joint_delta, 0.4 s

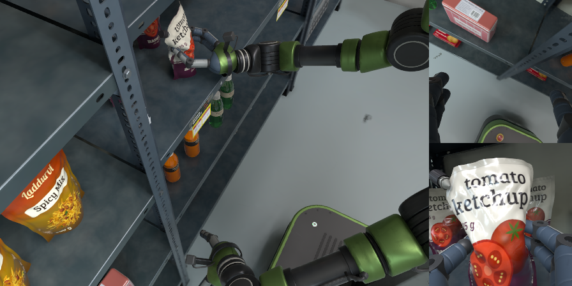R joints -6 8 61 120 -53 -42, 678 -70 1027, 97 17 19, 17 -98 0, 43, tips 0 -31 145, 12 29 146, -12 28 147. L joints 46 -15 86 57 -78 38, 389 349 804, 50 6 -86, 34 -93 13, 126, tips 0 75 145, 12 -74 147, -12 -74 147. Torso joints 766. Camera 249 526 1665, 27 -48 -84, -87 -49 0

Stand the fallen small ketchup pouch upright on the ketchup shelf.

R501477521501498499486t500508499i500495500m500492498
